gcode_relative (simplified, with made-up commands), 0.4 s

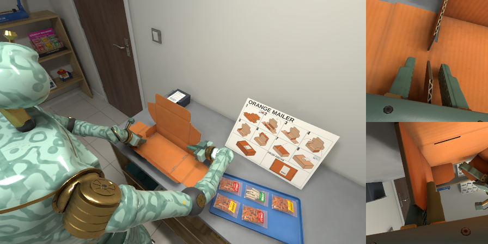R 552 -168 882, -1 92 -40, -100 1 4, 3. L 439 90 853, 65 0 -76, 0 -100 0, 34. Base. Camera 62 -488 1657, 56 43 -71, 62 -78 2

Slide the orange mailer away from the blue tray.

T1 G91 G1 X0.0 Y0.0 Z0.0 A0.0 B0.0 C0.0 S0.0
T2 G91 G1 X39.3 Y-3.6 Z-6.8 A-0.1 B-0.4 C0.1 S34.0
